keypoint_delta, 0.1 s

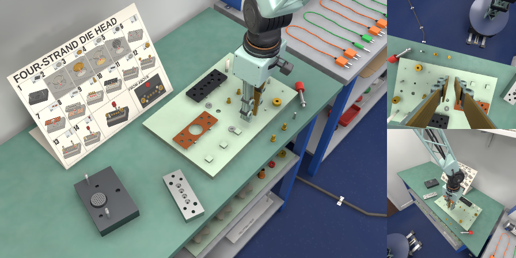R 163 942 792, -1 100 -1, -61 -1 -79, 20. Camera 1041, 0 79 61, 100 0 0

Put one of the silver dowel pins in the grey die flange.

R549499530503499503503501503
